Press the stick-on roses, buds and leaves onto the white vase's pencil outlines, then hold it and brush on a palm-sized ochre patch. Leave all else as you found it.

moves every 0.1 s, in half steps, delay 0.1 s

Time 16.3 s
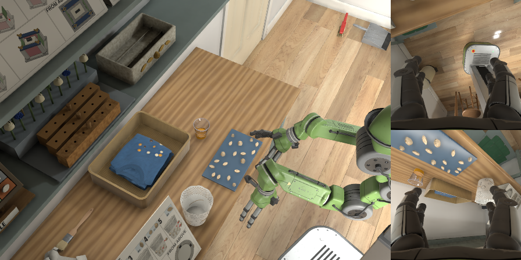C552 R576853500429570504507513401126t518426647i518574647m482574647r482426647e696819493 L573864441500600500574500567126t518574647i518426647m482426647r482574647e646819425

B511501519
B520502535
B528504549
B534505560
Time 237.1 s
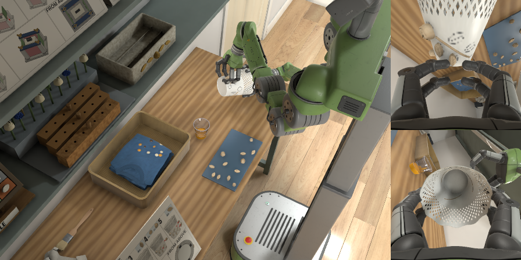C552 R571864606411486457501404529112t518435647i518564647m482564647r482438647e638824574 L545846592471594484548500412020t518518631i518482631m482482630r482518631e581793527

Ri502461501m502460501r502537501
Ri502461501m502460501r502537501 L502498496
Ri502461501m502460501r502537501 L504498492
Ri502461501m502460501r502537501
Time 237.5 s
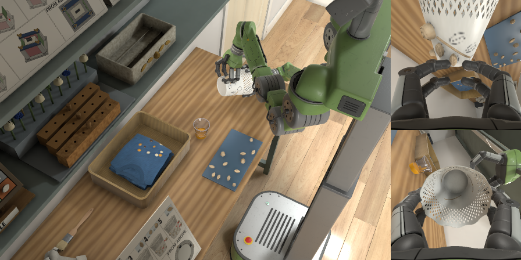C552 R571864607411486457501404530112t518435647i518564647m482564647r482438647e638824574 L545847593471594484548500412019t518518631i518483630m482482630r482518631e580793527

Ri502461501m502460501r502537501
Ri502461501m502460501r502537501 L502498496i500501500
Ri502461501m502460501r502537501
Ri502461501m502460501r502537501
Ri502461501m502460501r502537501
Ri502461501m502460501r502537501
Ri502461501m502460501r502537501
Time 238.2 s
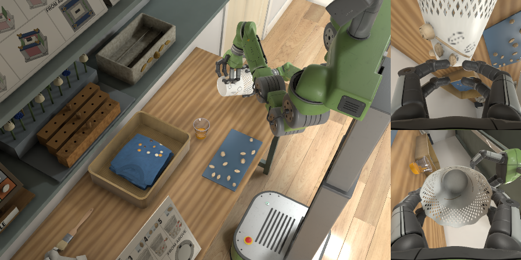C552 R571864606411486457501404529112t518435647i518564647m482564647r482438647e638824574 L545847592471594484548500412020t518518631i518482631m482482630r482518631e581793527

Ri502461501m502460501r502537501 Li500501499
Ri502461501m502460501r502537501 L500500497t500506500i500495499m500494500r500505500
Ri502461501m502460501r502537501 L498500501i500494499r500506500
Ri502461501m502460501r502537501 L497494503i500493500
Ri502461501m502460501r502537501 L498484501i500497500
Ri502461501m502460501r502537501 L497476490i500499501
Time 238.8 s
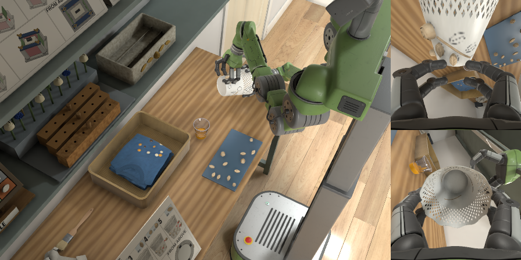C552 R571864607411486457501404530112t518435647i518564647m482564647r482438647e638824574 L545846593471594484548500412033t518524631i518475630m482477630r482524631e580792527

Ri502461501m502460501r502537501 L491468474499500498500
Ri502461501m502460501r502537501 L479482447
Ri502461501m502460501r502537501e500498503 L469512417496498498500e491540442
Ri502461501m502460501r502537501 L469546392e496560424
